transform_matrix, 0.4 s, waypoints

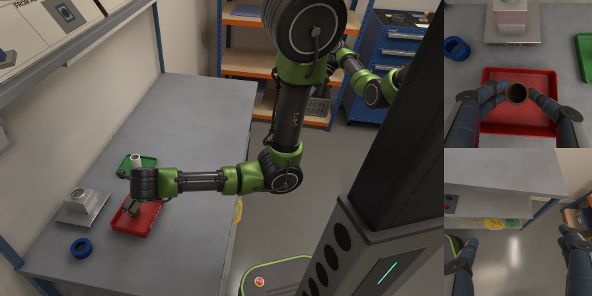R 652 -161 125, 42 44 -79, 89 -38 26, 126, tips 0 -75 146, 12 74 147, -12 74 147. L 219 608 61, 20 44 -87, 87 -49 -5, 27, tips 0 22 144, 12 -22 146, -12 -23 146. Base. Camera -391 482 796, 73 -19 -66, -24 -97 2
right matrix: 0.183 0.889 0.420 0.652 0.815 -0.376 0.441 -0.161 0.550 0.261 -0.793 0.125; gripper: 0.126; thumb: 0.000 -0.075 0.146; index: 0.012 0.074 0.147; middle: -0.012 0.074 0.147
left matrix: 0.450 0.870 0.203 0.219 0.751 -0.491 0.440 0.608 0.483 -0.046 -0.875 0.061; gripper: 0.027; thumb: 0.000 0.022 0.144; index: 0.012 -0.022 0.146; middle: -0.012 -0.023 0.146
base: 0.000 0.000 0.000

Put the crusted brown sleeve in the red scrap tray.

right matrix: 0.183 0.889 0.420 0.652 0.814 -0.376 0.442 -0.161 0.551 0.262 -0.793 0.124
left matrix: 0.456 0.865 0.207 0.219 0.743 -0.499 0.446 0.607 0.489 -0.049 -0.871 0.059; gripper: 0.036; thumb: 0.000 0.027 0.144; index: 0.012 -0.026 0.146; middle: -0.012 -0.027 0.146
